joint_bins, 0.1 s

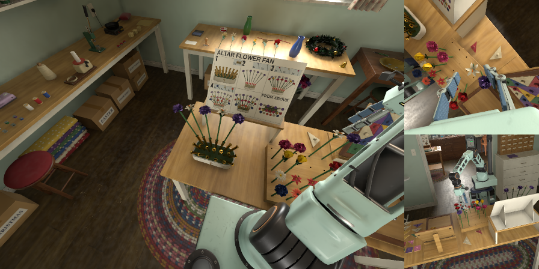R joints 31 41 -8 70 16 75 -106, 529 -294 324, 4 20 -98, 89 -45 -5, 71. Torso joints 443. Base. Camera -12 158 787, 54 18 -82, 32 -95 0

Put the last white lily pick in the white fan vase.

128 128 128 128 128 127 128 130 128 128 128 128
